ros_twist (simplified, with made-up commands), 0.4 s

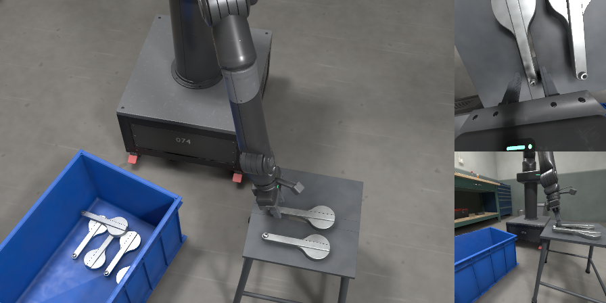R 574 372 425, 0 31 -95, 100 -1 0, 40. Camera 1354 393 1787, -56 -12 -82, -21 98 0

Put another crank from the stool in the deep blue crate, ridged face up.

twist: {linear: {x: -0.001, y: 0.004, z: -0.023}, angular: {x: -0.01, y: -0.02, z: -0.03}}
gripper: {position: 0.035}
